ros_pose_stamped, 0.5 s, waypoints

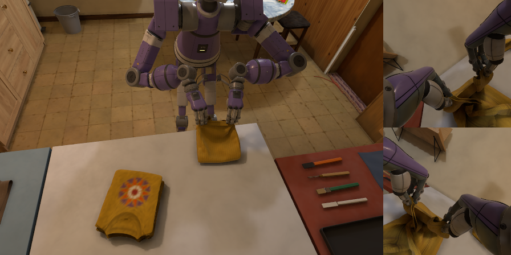R 471 -45 918, 37 17 -91, 91 15 39, 0, tips 15 38 125, 22 54 126, 4 53 126, -13 47 122. L 474 71 918, 40 -11 -91, -90 14 -41, 0, tips 13 -37 125, 21 -51 126, 5 -52 126, -12 -47 121. Base. Camera 1105 -203 1695, -61 10 -79, 10 99 5
right_pose: {position: {x: 0.4710, y: -0.0449, z: 0.9183}, orientation: {x: 0.625, y: 0.752, z: 0.188, w: 0.087}}
right_gripper: {position: 0.0003}
right_thumb: {thumb_x: 0.0155, thumb_y: 0.0381, thumb_z: 0.1246}
right_index: {index_x: 0.0223, index_y: 0.0538, index_z: 0.1263}
right_middle: {middle_x: 0.0036, middle_y: 0.0530, middle_z: 0.1262}
right_ring: {ring_x: -0.0126, ring_y: 0.0471, ring_z: 0.1215}
left_pose: {position: {x: 0.4737, y: 0.0709, z: 0.9178}, orientation: {x: -0.633, y: 0.745, z: -0.173, w: 0.120}}
left_gripper: {position: 0.0000}
left_thumb: {thumb_x: 0.0127, thumb_y: -0.0370, thumb_z: 0.1248}
left_index: {index_x: 0.0208, index_y: -0.0507, index_z: 0.1258}
left_middle: {middle_x: 0.0045, middle_y: -0.0523, middle_z: 0.1265}
left_ring: {ring_x: -0.0124, ring_y: -0.0472, ring_z: 0.1213}
base: {forward: 0.0000, left: 0.0000, turn_left: 0.000}

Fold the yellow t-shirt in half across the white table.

right_pose: {position: {x: 0.4357, y: -0.0464, z: 0.8883}, orientation: {x: 0.610, y: 0.743, z: 0.238, w: 0.137}}
right_gripper: {position: 0.0000}
right_thumb: {thumb_x: 0.0192, thumb_y: 0.0705, thumb_z: 0.1089}
right_index: {index_x: 0.0190, index_y: 0.0330, index_z: 0.1162}
right_middle: {middle_x: 0.0047, middle_y: 0.0417, middle_z: 0.1201}
right_ring: {ring_x: -0.0126, ring_y: 0.0466, ring_z: 0.1212}
left_pose: {position: {x: 0.4384, y: 0.0694, z: 0.8878}, orientation: {x: -0.618, y: 0.736, z: -0.212, w: 0.176}}
left_thumb: {thumb_x: 0.0166, thumb_y: -0.0548, thumb_z: 0.1188}
left_index: {index_x: 0.0197, index_y: -0.0396, index_z: 0.1213}
left_middle: {middle_x: 0.0048, middle_y: -0.0459, middle_z: 0.1233}
left_ring: {ring_x: -0.0124, ring_y: -0.0471, ring_z: 0.1213}
base: {forward: 0.0004, left: 0.0000, turn_left: 0.000}
